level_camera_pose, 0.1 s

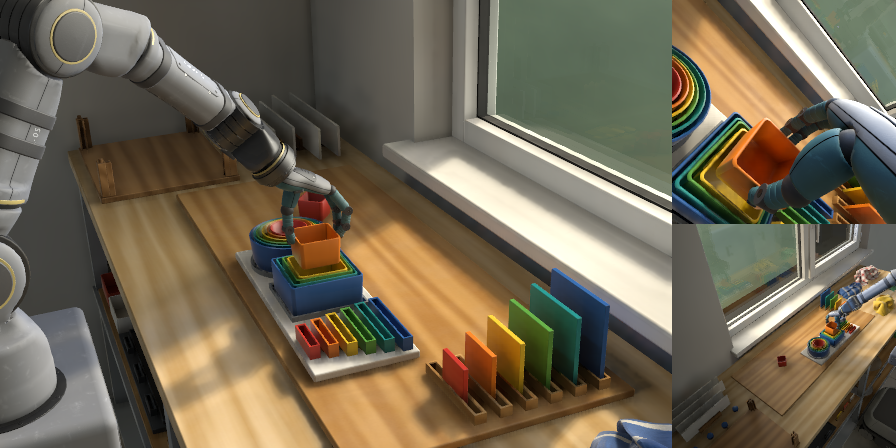R -54 520 1181, 2 100 0, 95 -2 32, 57, tips 13 6 105, 18 75 105, 4 76 105. Base. Camera 651, -2 39 92, 100 4 0
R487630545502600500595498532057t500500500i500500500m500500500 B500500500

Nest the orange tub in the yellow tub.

R487634545502600501595498533042t500513500i500493500m500495500
